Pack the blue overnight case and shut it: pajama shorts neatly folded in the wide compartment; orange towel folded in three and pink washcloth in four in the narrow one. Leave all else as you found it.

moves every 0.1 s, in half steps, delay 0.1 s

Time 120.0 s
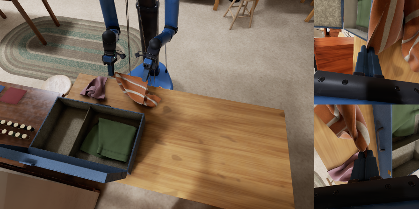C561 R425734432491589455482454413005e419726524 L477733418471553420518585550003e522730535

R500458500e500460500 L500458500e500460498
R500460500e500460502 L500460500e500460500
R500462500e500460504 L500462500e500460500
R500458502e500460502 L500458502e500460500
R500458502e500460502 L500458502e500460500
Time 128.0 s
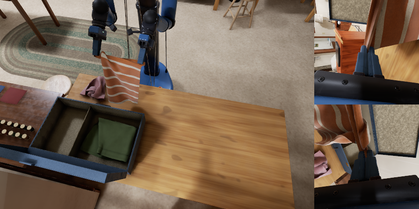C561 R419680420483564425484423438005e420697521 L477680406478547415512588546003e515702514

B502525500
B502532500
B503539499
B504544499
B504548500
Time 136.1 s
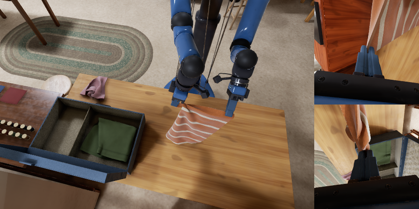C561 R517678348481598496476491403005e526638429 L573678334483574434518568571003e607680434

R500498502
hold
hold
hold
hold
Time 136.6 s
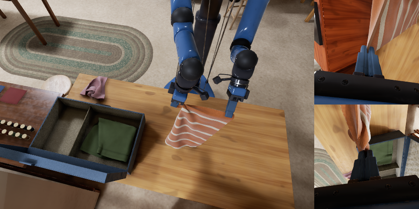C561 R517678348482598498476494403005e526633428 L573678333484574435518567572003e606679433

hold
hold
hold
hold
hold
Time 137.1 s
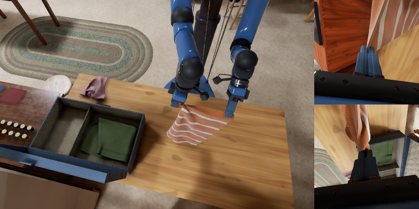C561 R517678348482598498476494403005e526633428 L573678333484574435518567572003e606680433

hold
hold
hold
hold
hold
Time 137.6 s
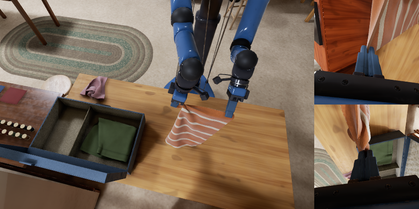C561 R517678348482598498476494403005e526633428 L573678333484574435518567572003e606680433

hold
hold
R496498496496500502500 L498498494
R495498488490500501500 L497498486498500502500
R492500479484500501500 L494498477496500502500
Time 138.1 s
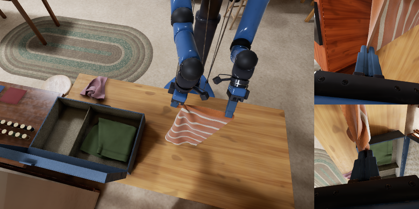C561 R517678347482598497476492403005e526634428 L573678333484574435518567572003e606679433

R488500473480498500500 L492498471494500502500
R485500465474498502500 L489498465492500501500
R485498459470498504500 L487498459492498501500
R484498455470498504500 L488498455492498501500
R484498453470498502500 L488496453492500501500
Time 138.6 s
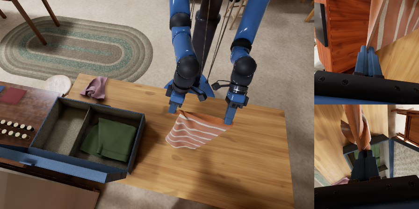C561 R514678339481595477477472407005e524641430 L570678324483570431517571568003e605676430

R486500451468498501500 L488498451492500503500
R484498449468498503500 L488498449492500503500
R482500444469500506500 L486500445490500501500
R483502438469500506500 L485502439490500501500
R481508432469500508500 L483506432490500503500
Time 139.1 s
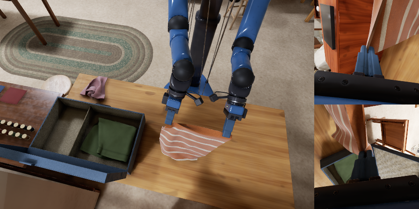C561 R510678325480585451479447418004e523645432 L566678310481565426516576563003e603669423

R480512430469500510500 L484510430492500503500
R483516440469500510500 L487514443492500501500
R487520459471500508500 L491518459492500501500
R497526490486500503500 L499524490
R503530516502500498500 L507528517500498500500
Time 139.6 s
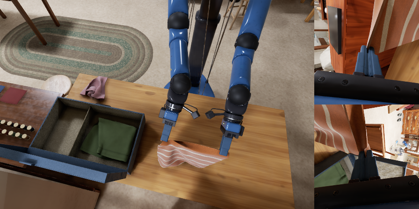C561 R506683308474567430484426435003e522640429 L562682294480559422515581557003e601655415

R509536537508500499500 L513536537
R512542551510500499500 L514542549502500498500
R513546557510500497500 L516548555504500498500
R514544555510502497500 L516546553504500498500
R514546551512502497500 L516546551
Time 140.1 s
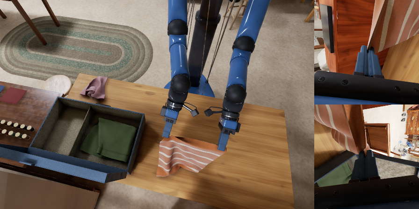C561 R508693318476572434483430430003e523656436 L564693304480561423515579559003e603668423

R512544547512500497500 L514544547504500498500
R510542547514500497500 L512544545
R510542547514500497500 L512542545504500500500
R512542547514500497500 L512542545
R512542547514500497500 L512540545502498498500
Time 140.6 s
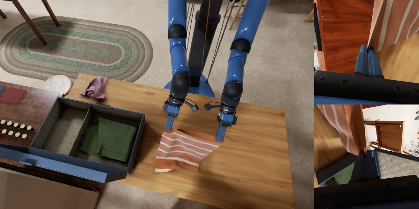C561 R511705331478579443480439423003e524667444 L568705317481564425515577562003e607681434

R512542545512502497500 L512542545504498498500
R510542545512502497500 L512542545504500498500
R510542547514500497500 L512542545504500498500
R512542545514500497500 L512542545
R512542545512500497500 L513542543502500498500
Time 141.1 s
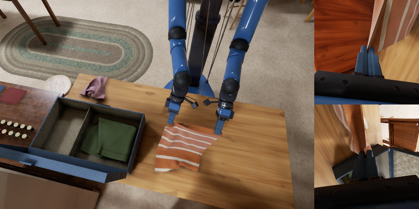C561 R515717344481586453479449416003e525675451 L571717329482566427516575564003e611689445

R510540545510500497500 L513542543504500498500
R510540545510500497500 L512540545
R510542545510500499500 L512540545502500500500
R512542545510500499500 L513542543502500500500
R512542547510500497500 L513544543504500498500
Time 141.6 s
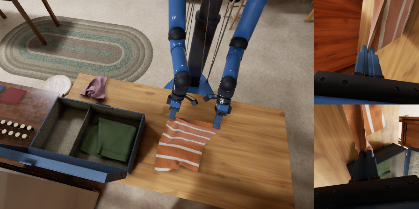C561 R518728356483591461478458412003e525682458 L574728341482568429517573566003e615695457

R512540545510500497500 L512542545
R511540543510500499500 L512540545502500498500
R509538541508502499500 L511538539
R507532535506502498500 L509532533502500500500
R506524527506500498500 L508524527
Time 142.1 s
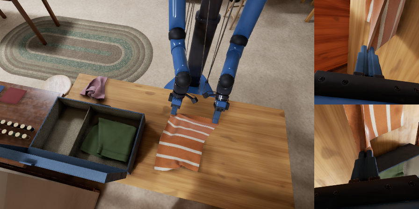C561 R521740368485594469477466409003e526687466 L577740353482570431517572568003e619699467

R504518520 L506518521502498498500
R503510512 L503510510
R500502504502500500500 L502504502502500500500
hold
hold
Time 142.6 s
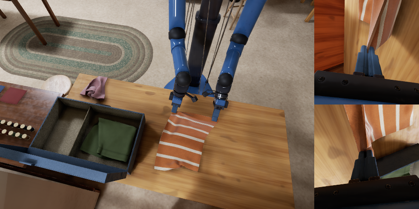C561 R522744372485595472476469408003e526689469 L578744357483571431517571569003e620700471

R500500500
hold
hold
hold
hold
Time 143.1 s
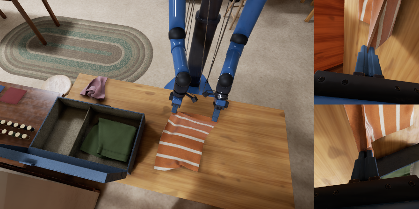C561 R522744372485595472476469408003e526689468 L578744357482571432517571569003e620700471

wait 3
R500500502 L502500502
R499506508 L501506508
R499514514502500498500 L499514514502500498500
R496522520 L498520520
R496526526504500498500 L498526526504500498500
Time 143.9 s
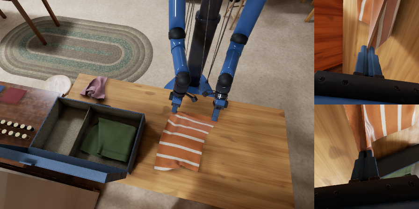C561 R522745374486595473476470408003e526690470 L578746359483571432518570569003e620700472

R497530532504500498500 L499532534506500498500
R499534536504500496500 L501534538506500498500
R501534540504500496500 L501534538506498498500
R501532540504500498500 L503532540506498498500
R501530540504498498500 L503530540506500498500
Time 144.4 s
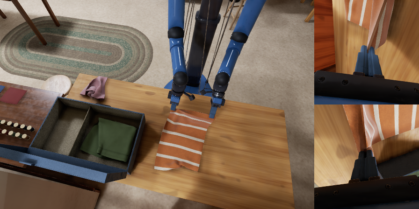C561 R522754382488596476476474407003e525693476 L578754368484574435518567572003e622701477

R503528540504498496500 L503528540504500498500
R505528541506500496500 L505526541504500498500
R505524541 L507524541506500498500
R507522543504500498500 L507522541506500496500
R509520543506500496500 L509520543508500497500
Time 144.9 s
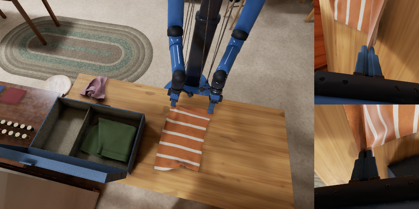C561 R522762393491597479476478406003e525697485 L579762379485578439519563575003e625702484

R509518543506500496500 L510518545508500499500
R508518545506500498500 L510518545510500497500
R510516545506500498500 L510516545510500497500
R510514547508500499500 L512516547510500497500
R512512549508500499500 L512514547510500497500
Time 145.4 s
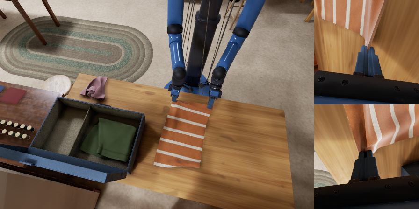C561 R525767405493598484476483405003e525700494 L581767391487583445520556580003e629703491

R512512547506500498500 L514512547510500497500
R513510543506500498500 L513510543510500499500
R511508539 L511508537508500499500
R510504531504500500500 L510506529506500496500
R506502523 L508504521506500498500
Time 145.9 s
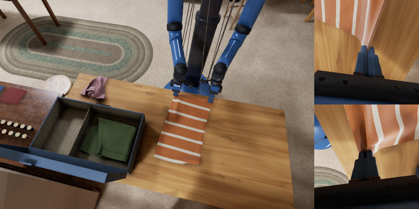C561 R528770417494599489475488404003e525702503 L584770403488587452522549584003e633702497

R503502510 L505502510
R500502504502500498500 L502500504
hold
hold
hold
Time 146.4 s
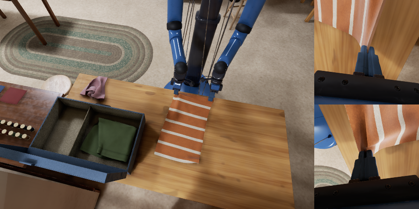C561 R529770420495599491475490404003e525702505 L585771406488588455522547586003e634702499

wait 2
B502500500
B507499500
B514499499
B521498499
B526498499
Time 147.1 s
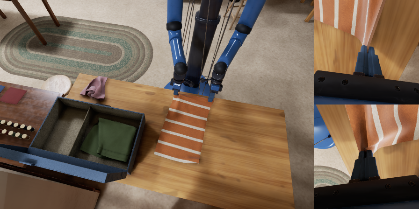C561 R528770418494599490475489404003e524702502 L584770404488588454522547585003e633702496

B531498499
B534498499
B536497499
B536497499
B535497499
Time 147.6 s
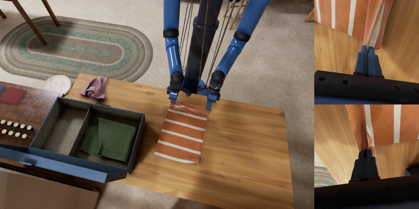C561 R522770401495599491475490404003e518702486 L578771387488588455522547585003e627702479

B532497499
B528498499
B524498499
B518499499
B511499500
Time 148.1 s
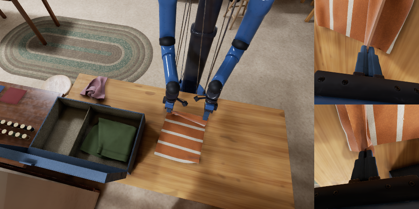C561 R516771385495599491475490404003e512702470 L572771371488588455523547585003e622702463

B505500500
hold
hold
hold
hold
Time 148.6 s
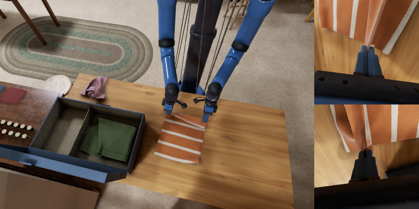C561 R515770383494599491474490404003e512702467 L571771368488588455523547585003e621702460

hold
R500500498500500500500
hold
hold
hold
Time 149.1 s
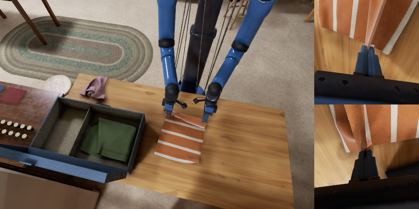C561 R515770383495599491474490404003e512702467 L571771368488588455523547585003e621702460

hold
hold
Re500508500 L500498500e502508502
Re500514502 L500498500e502514502
R500498502e500520502 Le502520502
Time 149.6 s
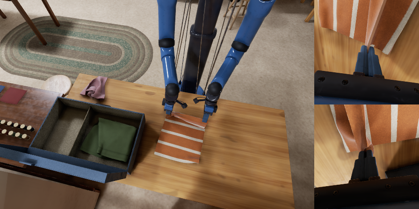C561 R515770383495599491475490404003e512702467 L571770368488588455523547585003e621702461

Re500524500 Le502522502
Re500528500 Le502528504
R498498500e500532500 Le502532504
Re500534498 Le502534502
R500498500e500536498 Le502536502
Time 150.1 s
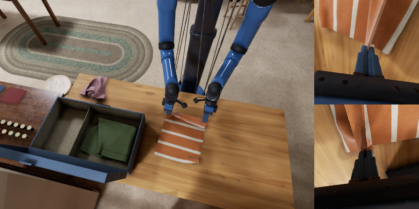C561 R515770383495599490475489404003e511710468 L571770368488588455523547585003e621709462

Re500538496 Le502538502
Re500540496 Le500540500
Re500540494 Le500540500
Re501540492 Le498540498
Re501540492 Le498540498
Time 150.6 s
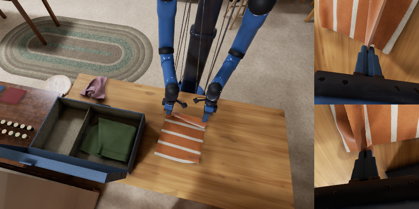C561 R515770383495599490475489404003e511720468 L571770368488588455523547585003e622720462

Re501540492 Le498542496
Re501540490 Le496542496
Re501540488 Le496542494
Re501540488 Le496542494
Re501534488 Le495538494
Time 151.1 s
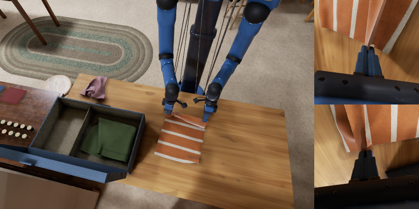C561 R515770383495599490475489404003e512731466 L571770368488588455523547585003e621731461

R500502500e501528490 Le496530494
Re501520492 L500502500e496522496
Re501516492 Le498518496
hold
hold
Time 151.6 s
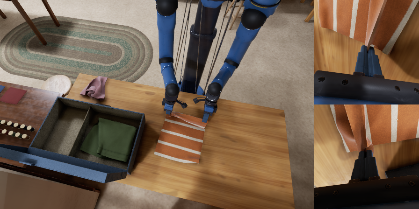C561 R515770383495599491475489404003e512738464 L571771368488588455523547585003e620739460

hold
hold
R498502500 L500502498504500498500
R498502498502500498500 L500502496508500499500
R498504496504502498500 L499502492510500497500
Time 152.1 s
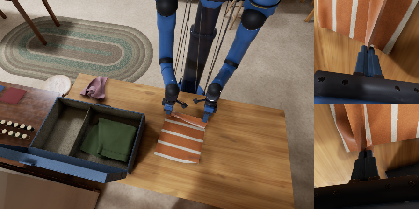C561 R515770383495599491475490404003e512738463 L571771368488589456523545586003e620739459

R498504494506502498500 L497502490512500495500
R496506494508500497500 L497504490516502495500
R497508492508500497500 L499506488518502495500
R497508492508502497500 L499506486519500493500
R499508492508502497500 L497506488519500493500
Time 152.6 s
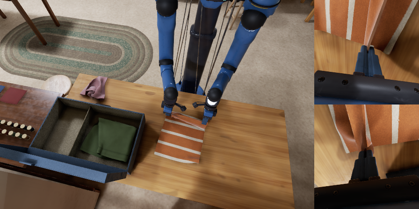C561 R515772381497600497474496404003e512738459 L570772365491595469525532591003e614740451

R499510492508502497500 L497508488519502493500
R497510492506502496500 L497508488519502493500
R497510492506500496500 L497508486520500496500
R497510492508500497500 L497508486520500496500
R497510490508502497500 L497510488519502493500
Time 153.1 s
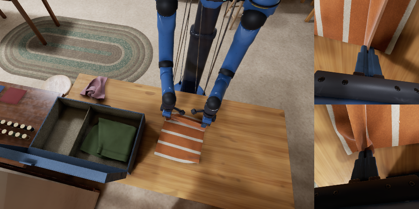C561 R514775379501600504473504404003e511736454 L569774361496599487527514595003e608739438

R497512490508502497500 L499510488519502493500
R497512492508500497500 L499508486519500493500
R497512492510500497500 L497508486519500493500
R497512490510502497500 L497512488519502493500
R497512490512502497500 L497514488518502495500
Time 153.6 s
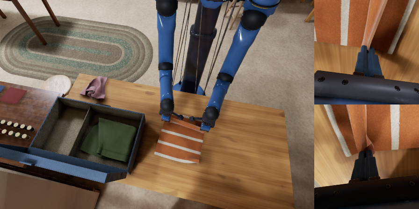C561 R513778376504599513472513405003e511734448 L569777358501600505528495596003e602735426

R497514490512500497500 L497514486518500495500
R497516490512500497500 L497516486517500493500
R497516490512500497500 L497518486517502493500
R497516490512500495500 L497518486519502493500
R497518490512502495500 L497520486519500493500
